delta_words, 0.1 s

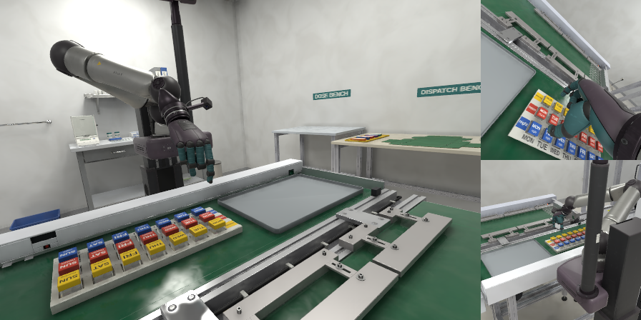R -107 145 558, 1 100 0, 60 -1 -80, 47, tips 15 4 124, 15 89 125, 6 44 74, -10 40 66, -21 39 59. Base. Camera 286, -2 21 98, 100 8 0

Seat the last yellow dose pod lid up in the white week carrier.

R left 25 up 25 away 35 tipaway 0 close 1t500500500i500500500m500500499r500500500l501500500 B500500500
